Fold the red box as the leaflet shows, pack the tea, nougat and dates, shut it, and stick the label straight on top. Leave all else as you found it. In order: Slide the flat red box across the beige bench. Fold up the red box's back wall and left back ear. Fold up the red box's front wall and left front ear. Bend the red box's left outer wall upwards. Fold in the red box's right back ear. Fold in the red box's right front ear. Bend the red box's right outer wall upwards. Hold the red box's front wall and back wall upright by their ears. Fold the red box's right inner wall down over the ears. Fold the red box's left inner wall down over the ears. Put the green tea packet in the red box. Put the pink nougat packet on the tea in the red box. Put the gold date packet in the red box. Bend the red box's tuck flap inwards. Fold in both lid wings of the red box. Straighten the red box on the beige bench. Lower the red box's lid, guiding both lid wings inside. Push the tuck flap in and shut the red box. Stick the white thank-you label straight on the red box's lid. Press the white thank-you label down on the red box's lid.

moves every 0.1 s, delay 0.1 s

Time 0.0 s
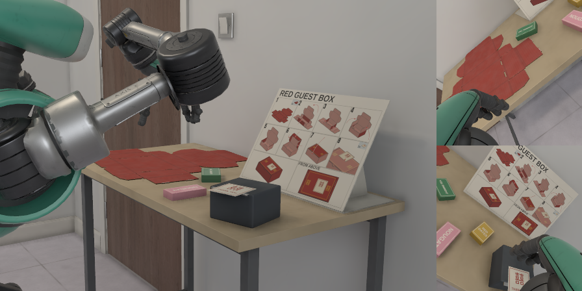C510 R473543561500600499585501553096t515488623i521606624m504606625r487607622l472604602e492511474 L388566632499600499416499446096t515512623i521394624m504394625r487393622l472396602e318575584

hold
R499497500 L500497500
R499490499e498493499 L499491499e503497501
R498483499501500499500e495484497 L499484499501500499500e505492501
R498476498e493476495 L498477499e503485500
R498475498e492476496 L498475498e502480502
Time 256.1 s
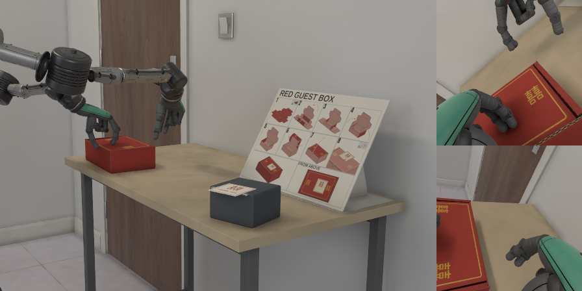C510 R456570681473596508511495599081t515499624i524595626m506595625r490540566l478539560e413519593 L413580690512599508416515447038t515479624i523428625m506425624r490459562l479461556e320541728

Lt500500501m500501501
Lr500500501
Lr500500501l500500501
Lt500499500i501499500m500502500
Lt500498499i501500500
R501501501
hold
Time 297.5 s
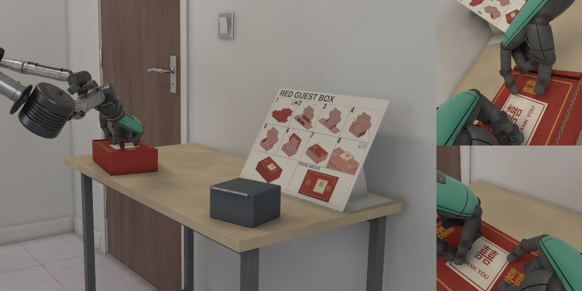C510 R430579674476590535578496562007t518547622i521593625m507545563r490543556l479541551e410538557 L420579694505600496401506515000t515460623i525451625m506451624r490459560l478460555e314517721

Lt503481493i497508496m499507497
Lt504472486i495513493m499511493r500500499l500500499
Lt504473487i495511494m499511493r500499497l500499498
Li497513494
Li500515493r500499497l501499498
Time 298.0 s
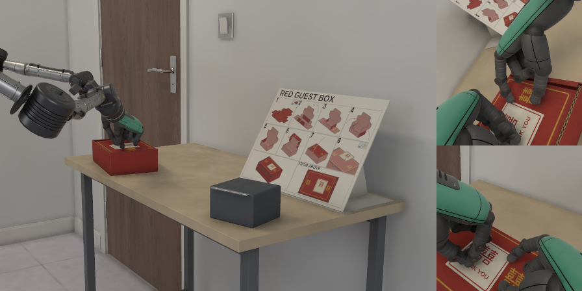C510 R430579674476590535578496562007t519547622i521593625m507545563r490543556l479541551e410538557 L422579692505600496401506515000t514455622i519449625m506452624r490458558l478459553e315518720

Lt504474488i500516493l500499498
R499504501t497480502i495482500m500499508r500498507l500498506 L500500502t505475488i503516493
R499489500499500500500t496461501i495488500 L498484504t502492498i504504499m500496501r500501502l501501501
R499472496498499499500t495446498i498498500m500500507e509487497 L494467508500498500500t500530505i504473504m500466506r500503504l501502505
R502461486495498494500t498462498i498511500m500500505r500500502e514480491 L483466520499494500500t499552502i503451500m500449503r500502506l501502507
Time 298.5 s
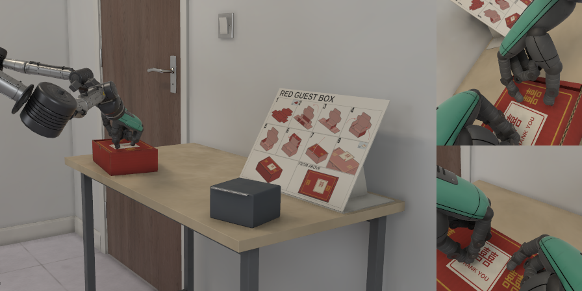C510 R430574673477591534578496563037t515511624i517582625m507544571r490541563l478539556e411536556 L421572693505600496401506514001t515459624i522443627m507442627r490459559l479460553e313515721

R504462476491496490500t500482499i499516500r500500502l500500502e514477487 L473475533499490499500t500552499i502456498m499453499
R505466471490495488500t501494501i499516499r500500502e513477485 L468482540498488499500t501533495i501472495m499472496l500501504
R506469471489494487500t501496501i500513498r500500502 L468483542498488499500i501488496m499489497r500500502l500500502
R506474472489495488500t500495500l501500502 L468486542498488500500t500505499r500500502l500500501
R505477476491496490500r500499501 L468485542499488500500m500500499r500500502
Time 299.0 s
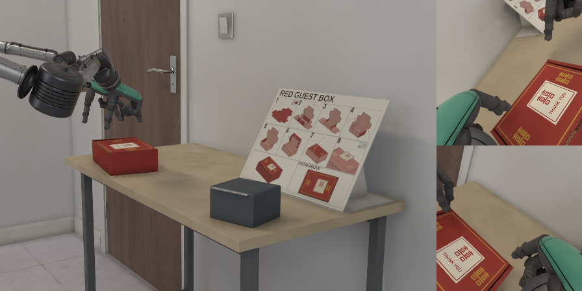C510 R433558660493598519572492569069t515490624i515605624m507544574r490541565l478539558e417527550 L406562711508600495400508495096t515513623i524397625m506393626r490460564l479461559e298502722

R503486486495497494500 L468485542499488500500r500500502
R501495495 L468485541499489499500e471473487
R500500500499500500500 L471487537499490499500e477482488
R500500500 L477489530499491500500e482486490
L487494517499495500500
